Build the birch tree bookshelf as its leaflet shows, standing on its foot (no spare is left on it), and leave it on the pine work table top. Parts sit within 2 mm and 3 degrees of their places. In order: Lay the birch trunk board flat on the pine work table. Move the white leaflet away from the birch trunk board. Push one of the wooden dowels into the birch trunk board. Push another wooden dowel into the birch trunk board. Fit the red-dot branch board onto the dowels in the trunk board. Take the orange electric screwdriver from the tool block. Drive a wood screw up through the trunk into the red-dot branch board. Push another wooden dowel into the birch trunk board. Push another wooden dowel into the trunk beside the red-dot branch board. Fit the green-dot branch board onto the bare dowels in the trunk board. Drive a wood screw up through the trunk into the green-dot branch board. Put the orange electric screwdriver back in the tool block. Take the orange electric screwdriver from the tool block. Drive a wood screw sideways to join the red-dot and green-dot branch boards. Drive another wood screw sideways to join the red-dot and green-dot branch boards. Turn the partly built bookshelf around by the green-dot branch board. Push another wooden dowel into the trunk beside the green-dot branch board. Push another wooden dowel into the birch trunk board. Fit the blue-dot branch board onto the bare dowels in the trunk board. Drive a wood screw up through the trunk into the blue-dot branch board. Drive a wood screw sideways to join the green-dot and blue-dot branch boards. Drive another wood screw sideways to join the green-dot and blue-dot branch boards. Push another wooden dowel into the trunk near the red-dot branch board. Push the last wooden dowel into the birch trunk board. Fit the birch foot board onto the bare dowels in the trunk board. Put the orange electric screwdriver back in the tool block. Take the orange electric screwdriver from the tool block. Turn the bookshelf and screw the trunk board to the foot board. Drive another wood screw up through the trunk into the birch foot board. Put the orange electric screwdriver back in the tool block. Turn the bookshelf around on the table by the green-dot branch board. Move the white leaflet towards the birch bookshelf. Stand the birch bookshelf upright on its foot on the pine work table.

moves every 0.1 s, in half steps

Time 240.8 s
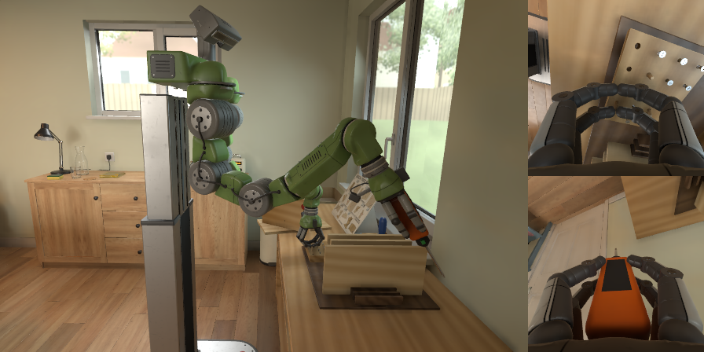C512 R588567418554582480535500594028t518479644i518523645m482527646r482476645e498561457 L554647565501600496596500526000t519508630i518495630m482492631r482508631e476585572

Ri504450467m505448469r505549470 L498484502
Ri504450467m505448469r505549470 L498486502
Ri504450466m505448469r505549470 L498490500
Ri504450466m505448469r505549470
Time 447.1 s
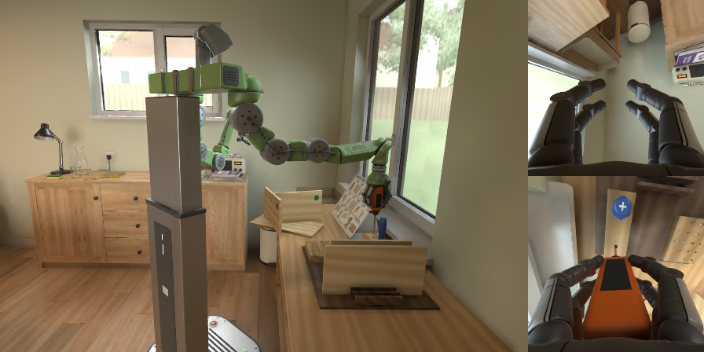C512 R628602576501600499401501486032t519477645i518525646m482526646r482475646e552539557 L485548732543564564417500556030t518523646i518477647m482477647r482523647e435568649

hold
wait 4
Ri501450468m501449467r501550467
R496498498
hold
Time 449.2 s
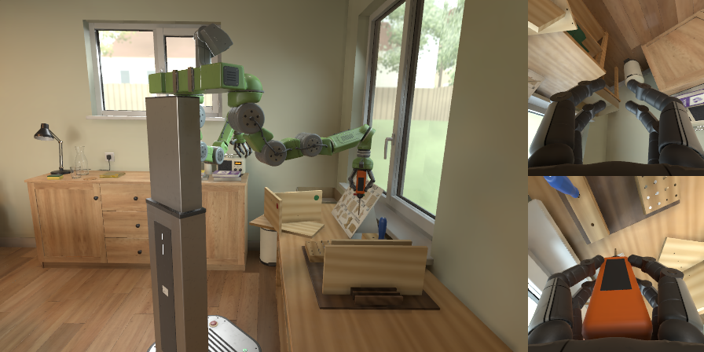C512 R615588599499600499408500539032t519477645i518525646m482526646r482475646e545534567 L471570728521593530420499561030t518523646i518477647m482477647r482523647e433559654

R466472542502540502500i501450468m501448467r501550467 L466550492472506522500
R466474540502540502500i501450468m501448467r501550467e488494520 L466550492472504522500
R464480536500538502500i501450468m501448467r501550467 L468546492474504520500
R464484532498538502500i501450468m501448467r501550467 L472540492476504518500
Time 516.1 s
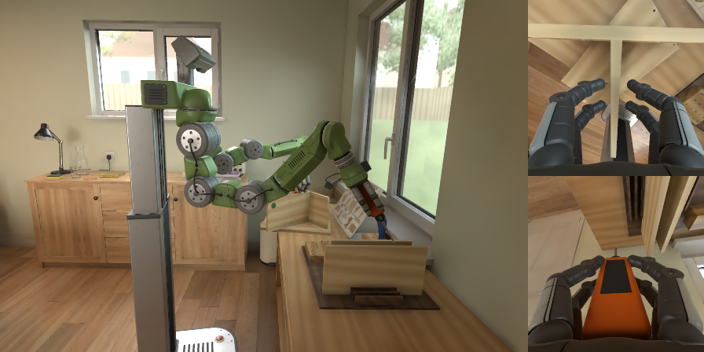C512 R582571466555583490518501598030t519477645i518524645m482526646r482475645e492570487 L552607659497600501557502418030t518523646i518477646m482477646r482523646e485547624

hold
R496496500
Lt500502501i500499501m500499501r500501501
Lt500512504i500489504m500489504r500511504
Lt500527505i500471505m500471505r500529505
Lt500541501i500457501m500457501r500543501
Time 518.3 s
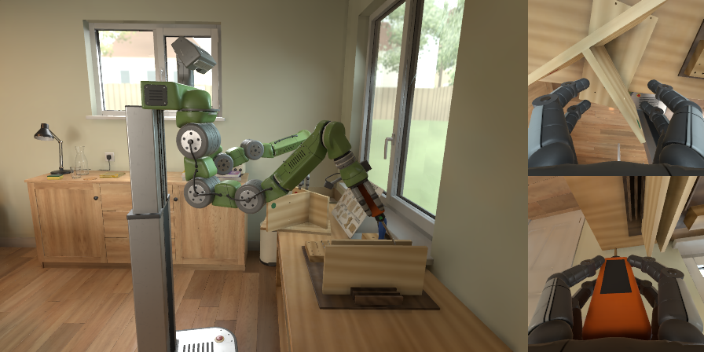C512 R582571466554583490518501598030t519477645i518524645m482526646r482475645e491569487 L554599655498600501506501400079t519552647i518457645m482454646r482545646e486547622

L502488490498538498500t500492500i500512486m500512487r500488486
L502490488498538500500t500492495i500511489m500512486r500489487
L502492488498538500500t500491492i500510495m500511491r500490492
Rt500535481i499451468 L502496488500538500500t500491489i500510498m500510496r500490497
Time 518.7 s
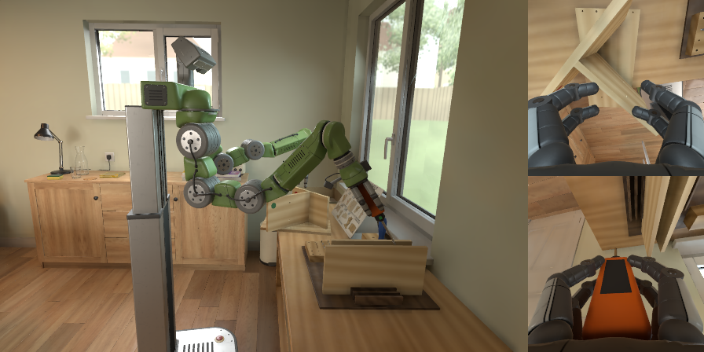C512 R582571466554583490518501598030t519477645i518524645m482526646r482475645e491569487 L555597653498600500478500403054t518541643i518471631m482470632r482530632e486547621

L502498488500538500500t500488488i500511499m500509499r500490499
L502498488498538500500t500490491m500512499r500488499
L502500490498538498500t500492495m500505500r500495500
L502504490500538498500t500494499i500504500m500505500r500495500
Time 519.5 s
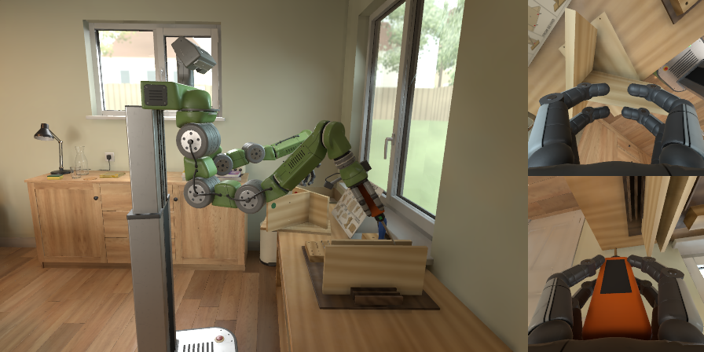C512 R582571466554583490518501598030t520478644i518524645m482526646r482475645e491569487 L557599648499600500429499430021t518521631i518484630m482484631r482516630e487551619

L500510488500540498500t500495500
L500512488498538498500t500497498i500505498m500505498r500495498
L500512488498538498500t500498499i500500501m500499500r500499500
L500514488500538500500t500499500m500499500r500501500
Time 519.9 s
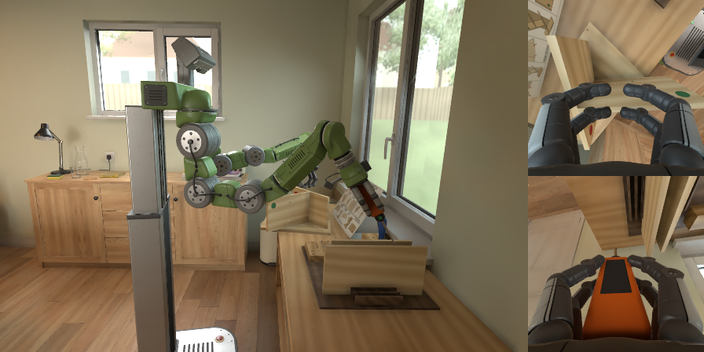C512 R582571466554583490518501598030t520478644i518524645m482526646r482475645e491569487 L558602645500600499412499453014t518516630i518487630m482487630r482513630e487555618

L498514488500538500500i500498501r500502501
L498512488500538500500
L498512488498538498500
L498514488498538498500
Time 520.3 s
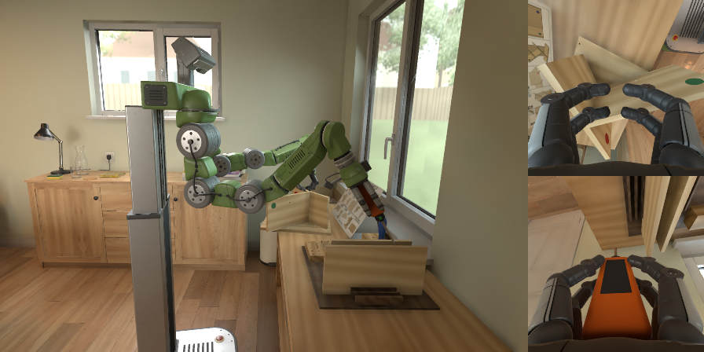C512 R582571466554583490518501598030t520478644i518524645m482526646r482475645e491569487 L558604643499600500403499476015t518516631i518485631m482485630r482515630e487558617

L498514488500538500500
L498510488500538500500
L498510488500538498500
L496510488500536498500
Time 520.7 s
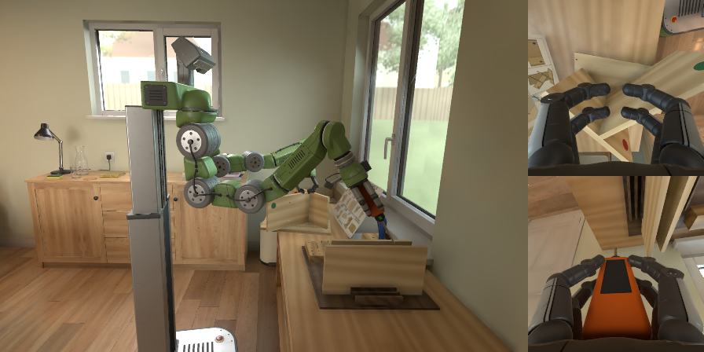C512 R582571466554583490518501598030t520478644i518524645m482526646r482475645e491569487 L558608640500600499400500507015t518516631i518485631m482484630r482515630e487562615

L496506492500524500500
hold
hold
hold
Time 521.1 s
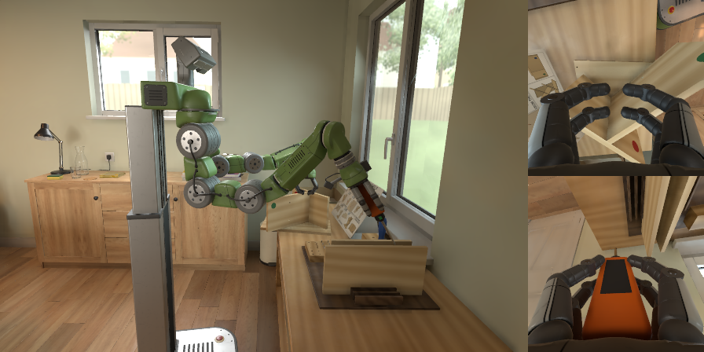C512 R582571466554583490518501598030t520478644i518524645m482526646r482475645e491569487 L558609639500600499402500518015t518516631i518485631m482484630r482515630e486563615

L498502496500514498500
L496506490500532498500
L496508486500538500500
L496508488500538500500
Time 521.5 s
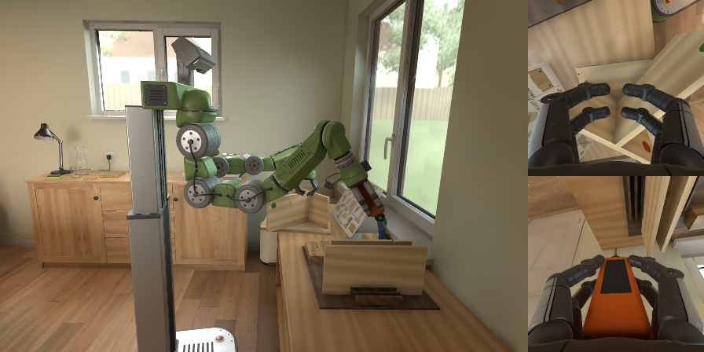C512 R582571466554583490518501598030t520478644i518524645m482526646r482475645e491569487 L558610638500600499405500532015t518516631i518485631m482484630r482515630e486565614

L496508488498538498500
L494508488498538498500
L494506488500538500500
L496506488500540500500
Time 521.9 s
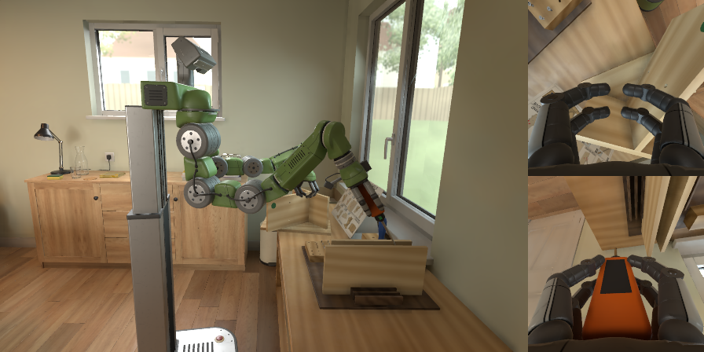C512 R582571466554583490518501598030t520478644i518524645m482526646r482475645e491569487 L558612635500600499420501560015t518516631i518485631m482484630r482515630e485567613

L496506488500540498500
L494506488500538498500
L494508486500538500500
L494508488500538500500
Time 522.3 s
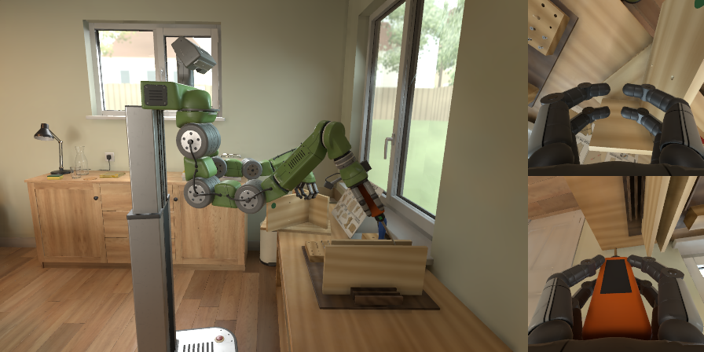C512 R582571466554583490518501598030t520478644i518524645m482526646r482475645e491569487 L557613632501600499440502580015t518516631i518485631m482484630r482515630e485570612

L494508488500538498500
L494508488500538498500
L492512488500538498500
L492512488500538498500
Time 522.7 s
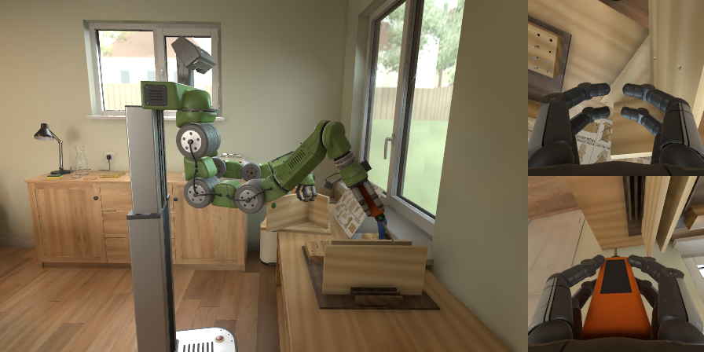C512 R582571466554583490518501598030t520478644i518524645m482526646r482475645e491569487 L556616629501600499465502594015t518516631i518485631m482484630r482515630e483573610

L494514488500538500500
L494516488500538500500
L492516488500538498500
L492518488500538498500
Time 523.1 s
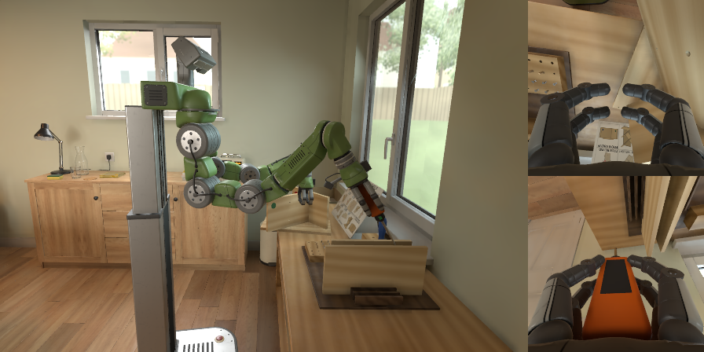C512 R582571466554583490518501598030t520478644i518524645m482526646r482475645e491569487 L556619626502600498493502600015t518516631i518485631m482484630r482515630e482577609

L490520488500538498500
L492520488500538498500
L492524488500538498500
L492524488500538500500
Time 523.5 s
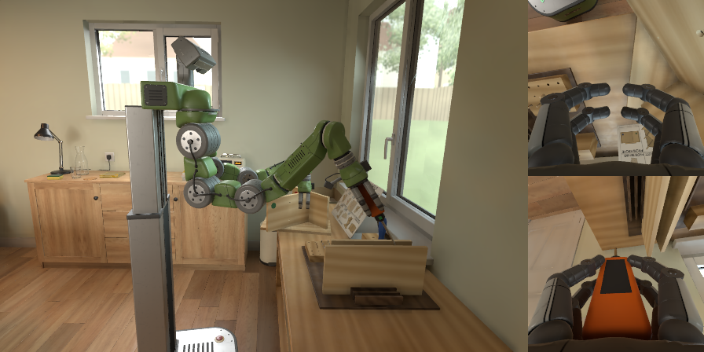C512 R582571466554583490518501598030t520478644i518524645m482526646r482475645e491569487 L554624624502600498521502598015t518516631i518485631m482484630r482515630e480581608

L490526488502538500500
L490526488502538498500
L490528488500538498500
L490528488500538498500
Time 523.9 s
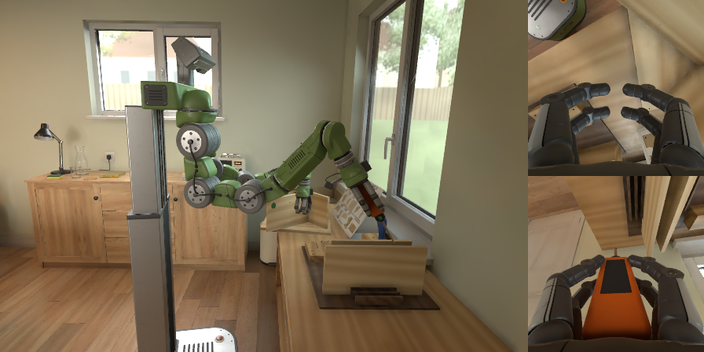C512 R582571466554583490518501598030t520478644i518524645m482526646r482475645e491569487 L553630621502600498547501588015t518516631i518485631m482484630r482515630e478585606

L490528490500536498500
L490526490500534498500
L492518492500526498500
L494512494500516500500
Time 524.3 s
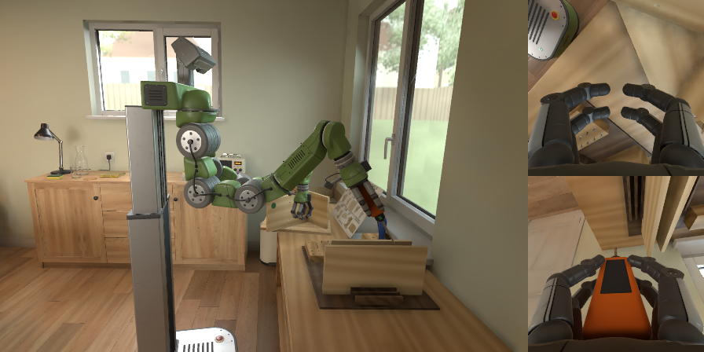C512 R582571466554583490518501598030t520478644i518524645m482526646r482475645e491569487 L551636619502600498567500574015t518516631i518485631m482484630r482515630e476589605

Le504524502
L496500500500502500500
L498498502
Le504516500
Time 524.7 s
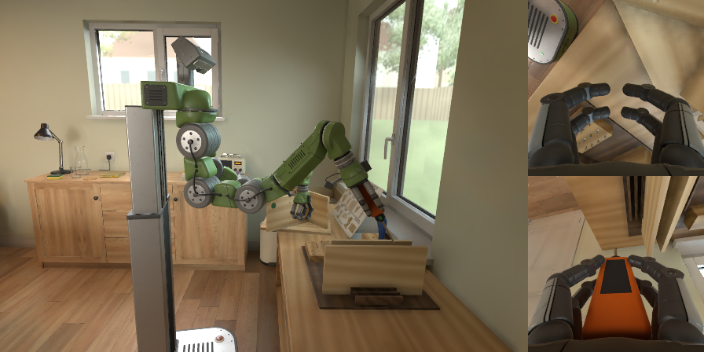C512 R582571466554583490518501598030t520478644i518524645m482526646r482475645e491569487 L551636618502600498570500572015t518516631i518485631m482484630r482515630e476590605

hold
hold
Rt498535482i501450467m501450470
B500499499
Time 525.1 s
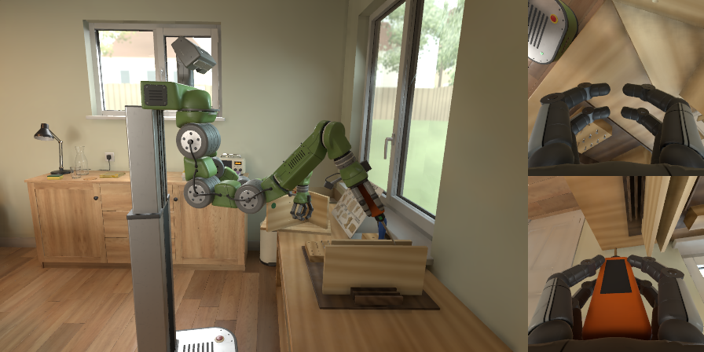C512 R582571466554583490518501598030t520478645i518524645m482526646r482475645e491569487 L551636619502600498569500572015t518516631i518485631m482484630r482515630e476591605

B499493489
B497481471
B494471455
B493466448
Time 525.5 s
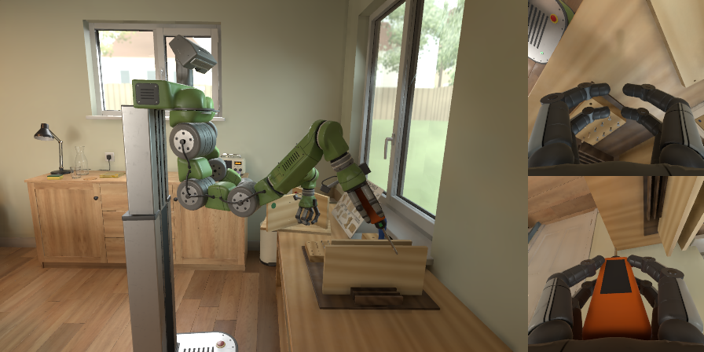C512 R576570450554583485525502597030t519477645i518524645m482526646r482475645e487569475 L556637604502600497574501567015t518516631i518485631m482484630r482515630e480591594

B494469453
B496478467
R498492516500500500500
R500488526
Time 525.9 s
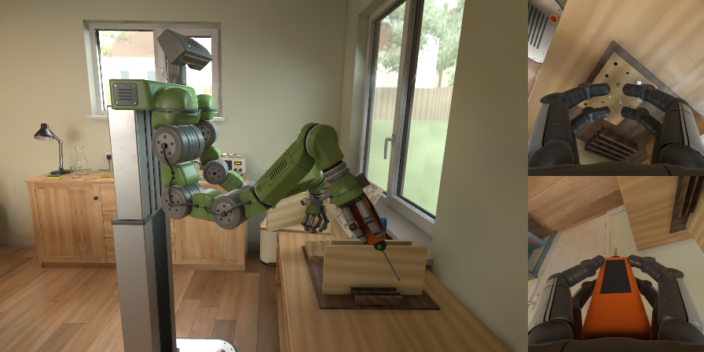C512 R565571421552583482534499594030t519477645i518524645m482526646r482475645e479569459 L561636577502600498581499559015t518516631i518485631m482484630r482515630e485591578

hold
hold
hold
hold
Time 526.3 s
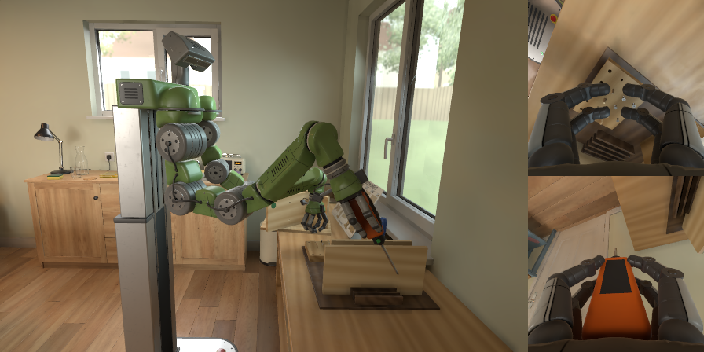C512 R566571425552583481534500594030t519477645i518524645m482526646r482475645e480569460 L561637580502600497581500559015t518516631i518485631m482484630r482515630e484591579

hold
hold
hold
hold
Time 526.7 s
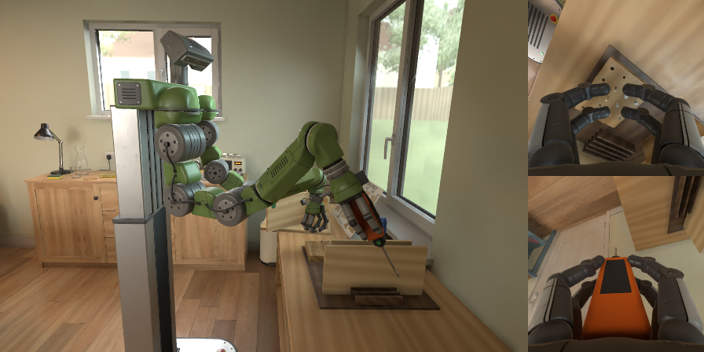C512 R566571424552583481534500594030t519477645i518524645m482526646r482475645e480569459 L561636579502600497581500559015t518516631i518485631m482484630r482515630e484591578

L498510500
L498520496
L498530498
L498534502
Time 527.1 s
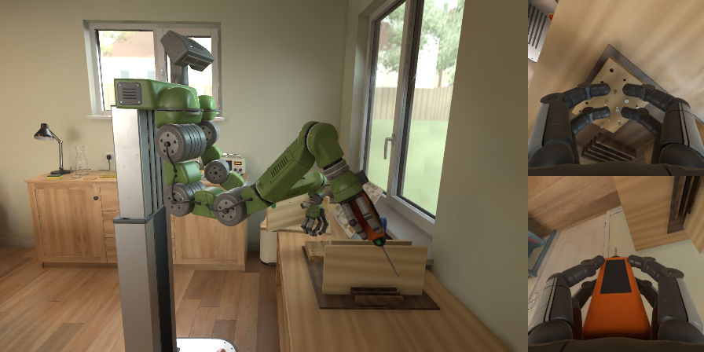C512 R566571423552583481534500594030t519477645i518524645m482526646r482475645e480569459 L561641579502600497581500559015t518516631i518485631m482484630r482515630e484592578

L496532506
L496522506
L496512504
hold
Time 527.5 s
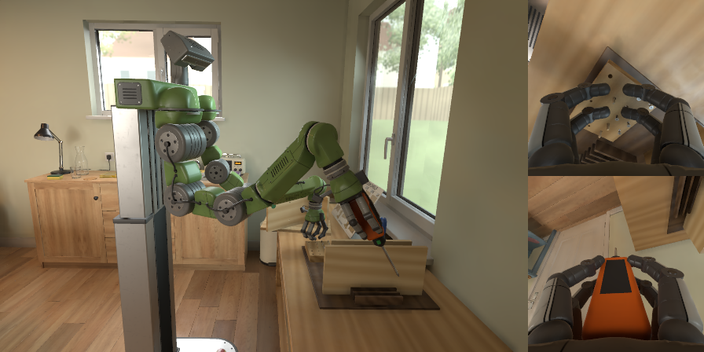C512 R566571424552583481534500594030t519477645i518524645m482526646r482475645e480569459 L561646579502600497581500559015t518516631i518485631m482484630r482515630e483594578

hold
hold
L496504500
L494510500
L494514500
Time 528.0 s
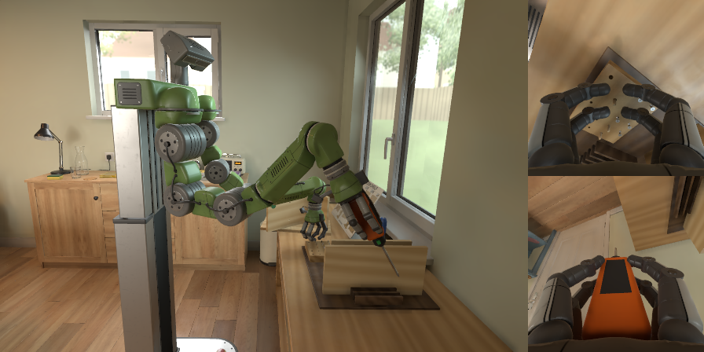C512 R566571424552583481534500594030t519477645i518524645m482526646r482475645e480569459 L561647579502600497581500559015t518516631i518485631m482484630r482515630e483594578

L496514500498500498500
L496512500
L496510502
L498506500
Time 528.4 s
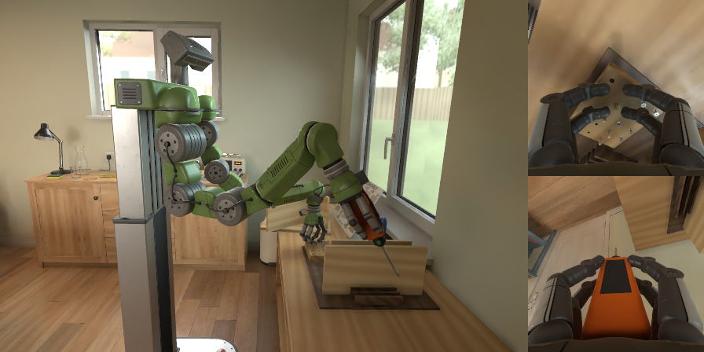C512 R566571424552583481534500594030t519477645i518524645m482526646r482475645e480569459 L560650579502600497581500559015t518516631i518485631m482484630r482515630e482595578

L498504500
hold
hold
Lt500497500i500503500m500502500r500497500
Lt500494500i500505500m500505500r500495500
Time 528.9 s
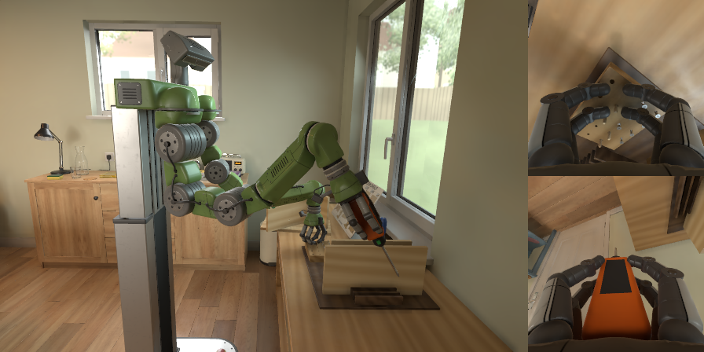C512 R566571424552583481534500594030t519477645i518524645m482526646r482475645e480569459 L560650579502600497581500559014t518515631i518485631m482485630r482515631e482595578

hold
Lt500496500i500505500m500505500r500495500
Lt500497500i500505500m500505500r500495500
Lt500497500i500505500m500505500r500495500
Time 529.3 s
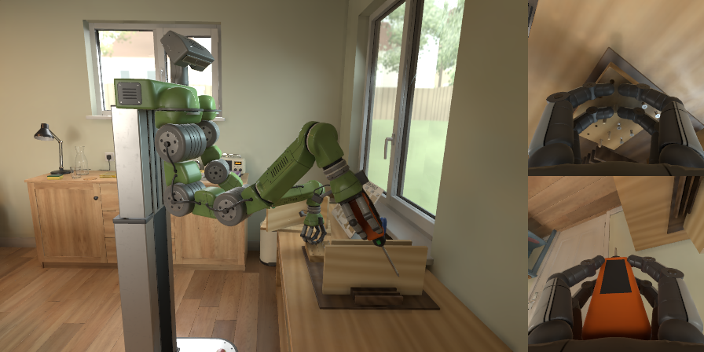C512 R566571424552583481534500594030t519477645i518524645m482526646r482475645e480569459 L560650579502600497581500559004t518510631i518490631m482490630r482510631e482595578

Lt500496500i500505500m500505500r500495500
Lt500496500m500499500r500500499
Lt500500499i500502498m500503498r500497498
L498496502t500500498i500503497r500496497
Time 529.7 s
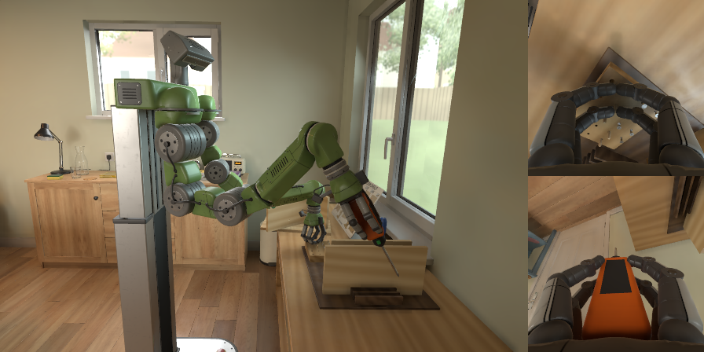C512 R566571424552583481534500594030t519477645i518524645m482526646r482475645e480569459 L560650579503600497581500559000t519506631i518493631m482491631r482508631e482595578

L498490502m500504498
L498484502
L498482500i500502499
L498482500
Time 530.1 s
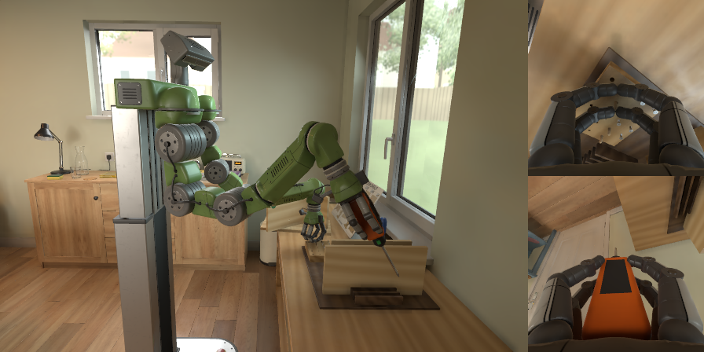C512 R566571424552583481534500594030t519477645i518524645m482526646r482475645e480569459 L560648579503600497581500559000t518508630i518494630m482491631r482508631e482595578

L498482502
L498486502
hold
L498496500
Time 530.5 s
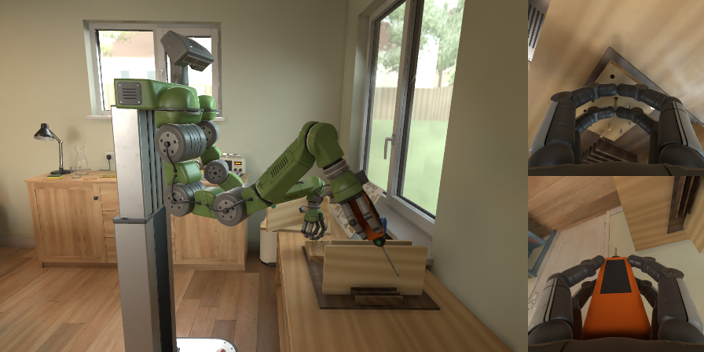C512 R566571424552583481534500594030t519477645i518524645m482526646r482475645e480569459 L560645579503600497581500559000t518508630i518494630m482491631r482508631e482594578

hold
hold
L498498502
L498494502
L498470502
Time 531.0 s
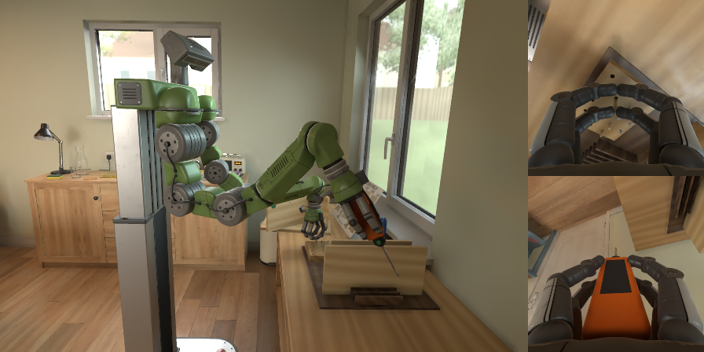C512 R566571424552583481534500594030t519477645i518524645m482526646r482475645e480569459 L560645579502600497581500559000t518508630i518494630m482491631r482508631e482594578

L498444502
L498418502
L496402502
L498392500
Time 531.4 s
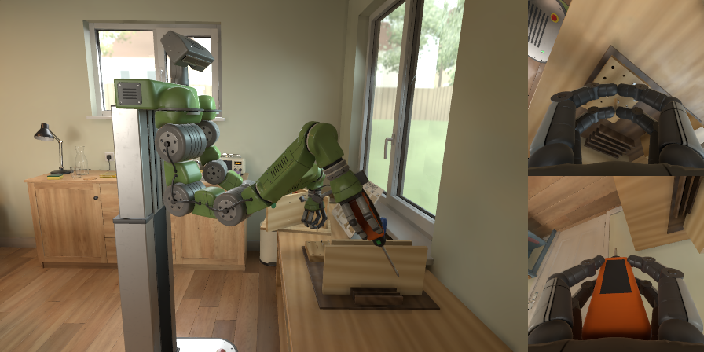C512 R566571424552583481534500594030t519477645i518524645m482526646r482475645e480569459 L560629579503600497581499559000t518508630i518494630m482491631r482508631e484589579

L498392502
L498392504
L496396510
L496414526
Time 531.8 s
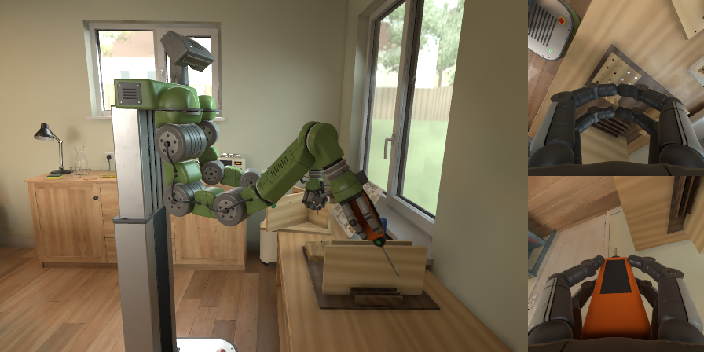C512 R566571423552583481534500594030t519477645i518524645m482526646r482475645e480569459 L560607580503600497581499559000t518508630i518494630m482491631r482508631e487575579

L496438548
L496464576498500500500
L494482596
L490494606498502498500
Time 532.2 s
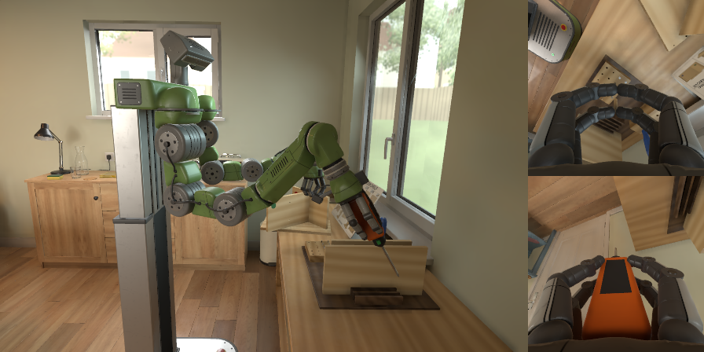C512 R566571423552583481534500594030t519477645i518524645m482526646r482475645e480569459 L560598594503600496581500559000t518508630i518494630m482491631r482508631e487565585

L484498608498502498500
L478500608498500498500
L474500606498500498500
L468500604
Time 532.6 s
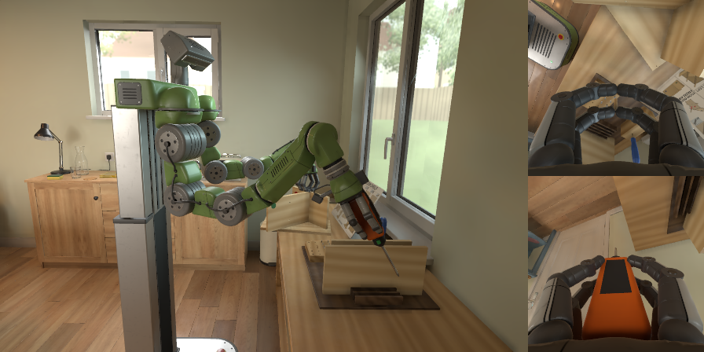C512 R566571424552583481534500594030t519477645i518524645m482526646r482475645e480569459 L556599617504600493581500558000t518508630i518494630m482491631r482508631e486565595

L462498602500502498500
L456498600498502498500
L452498598
L446498596498500498500
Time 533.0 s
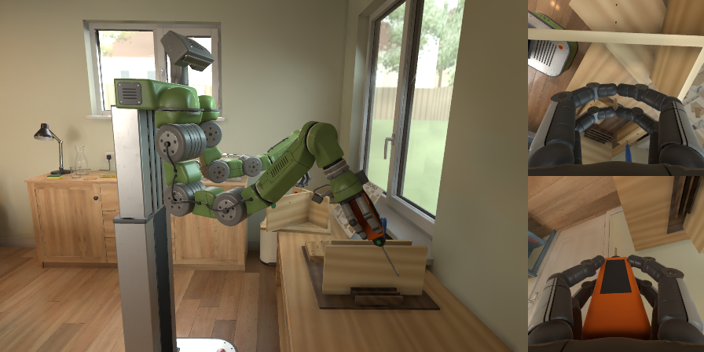C512 R566571424552583481534500594030t519477645i518524645m482526646r482475645e480569459 L549599635505600492582501558000t518508630i518494630m482491631r482508631e483564605

L442500594
L438500590500500498500
L438504582500500498500
L446520566500502498500
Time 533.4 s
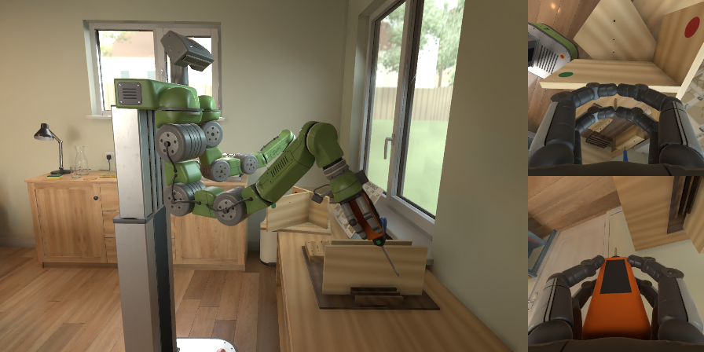C512 R566571424552583481534500594030t519477645i518524645m482526646r482475645e480569459 L535599657507599490582500557000t518508630i518494630m482491631r482508631e477564614

L458542550
L474570530500500500500
L488590512
L496602502
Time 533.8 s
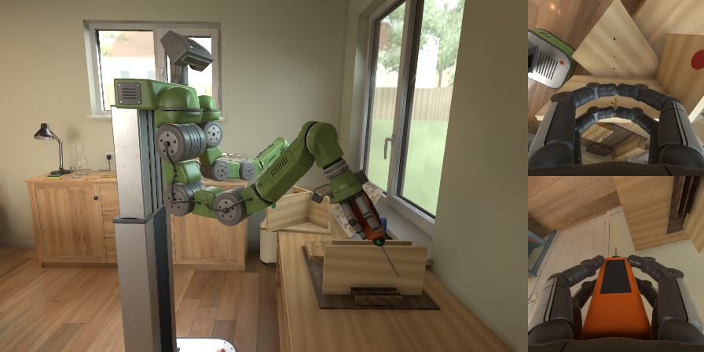C512 R566571424552583481534500594030t519477645i518524645m482526646r482475645e480569459 L529613664507599489582500557000t518508630i518494630m482491631r482508631e475574617

L498604498
L498606498
L498606498
L498600498
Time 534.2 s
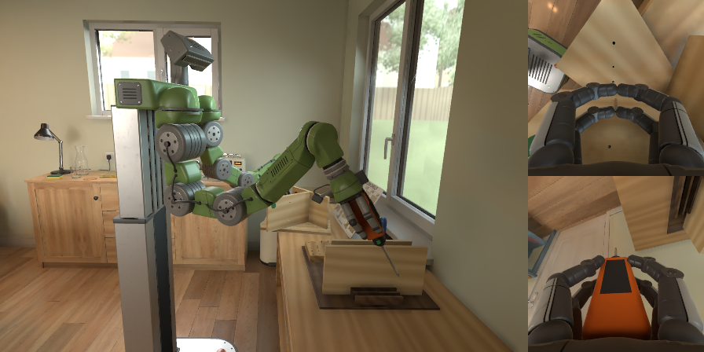C512 R566571424552583481534500594030t519477645i518524645m482526646r482475645e480569459 L529633664507599489582501557000t518508630i518494630m482491631r482508631e473587615

L498590498
L498566498
L500542498
L500520498
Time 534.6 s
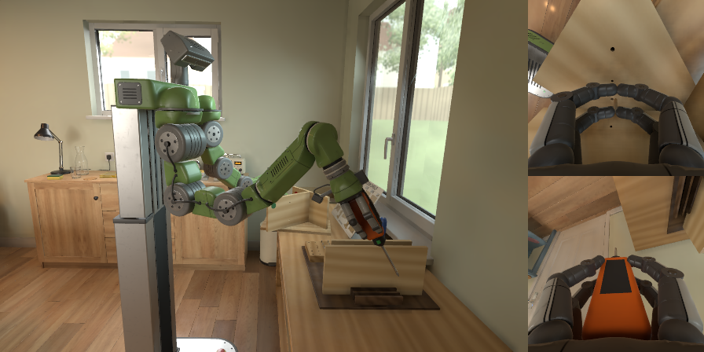C512 R566571424552583481534500594030t519477645i518524645m482526646r482475645e480569459 L529650664507599489582501557000t518508630i518494630m482491631r482508631e472591614

hold
hold
hold
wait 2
L500498498
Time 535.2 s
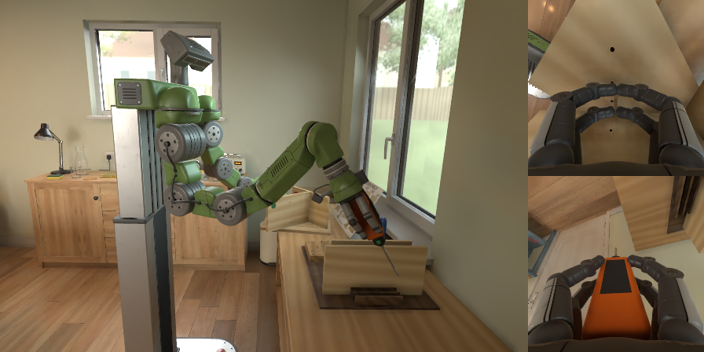C512 R566571424552583481534500594030t519477645i518524645m482526646r482475645e480569459 L529651664507599490582500557000t518508630i518494630m482491631r482508631e472591614

L500496498
L500496498
hold
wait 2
L498498496
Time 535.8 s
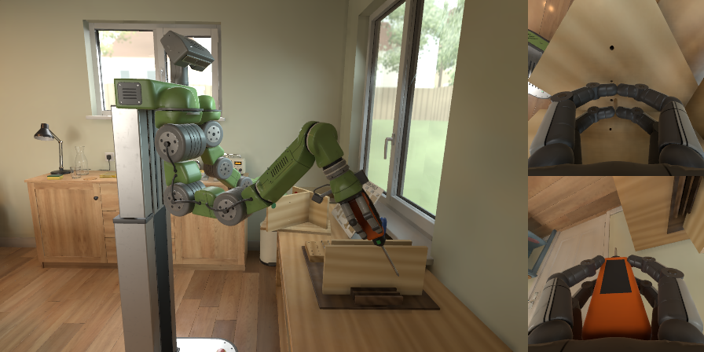C512 R566571424552583481534500594030t519477645i518524645m482526646r482475645e480569459 L530651664507599490582500557000t518508630i518494630m482491631r482508631e472591614

L496498492
L496498488
L496498488
L496502490
